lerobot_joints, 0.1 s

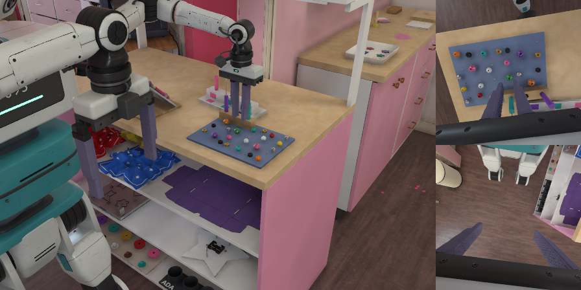R joints 113 7 -87 93 -67 94 -93, 371 37 235, 0 0 -100, 0 100 0, 128. L joints 59 107 -70 97 -82 79 -104, 279 607 75, 0 0 -100, -100 9 0, 24. Torso joints 378. Base. Camera 853 -380 665, -47 71 -52, 84 55 -1
{"right_j1.pos": 112.8, "right_j2.pos": 7.2, "right_j3.pos": -87.2, "right_j4.pos": 92.6, "right_j5.pos": -67.1, "right_j6.pos": 94.3, "right_j7.pos": -93.2, "right_grip.pos": 100, "left_j1.pos": 58.7, "left_j2.pos": 107.3, "left_j3.pos": -69.7, "left_j4.pos": 97.5, "left_j5.pos": -82.1, "left_j6.pos": 79.2, "left_j7.pos": -103.9, "left_grip.pos": 19, "t1.pos": 378.2, "forward.pos": 0.0, "left.pos": 0.0, "turn_left.pos": 0.0}

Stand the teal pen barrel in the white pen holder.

{"right_j1.pos": 112.8, "right_j2.pos": 7.2, "right_j3.pos": -87.2, "right_j4.pos": 92.6, "right_j5.pos": -67.1, "right_j6.pos": 94.3, "right_j7.pos": -93.2, "right_grip.pos": 100, "left_j1.pos": 58.1, "left_j2.pos": 105.5, "left_j3.pos": -69.4, "left_j4.pos": 90.5, "left_j5.pos": -81.7, "left_j6.pos": 79.7, "left_j7.pos": -109.2, "left_grip.pos": 19, "t1.pos": 378.2, "forward.pos": 0.0, "left.pos": 0.0, "turn_left.pos": 0.0}
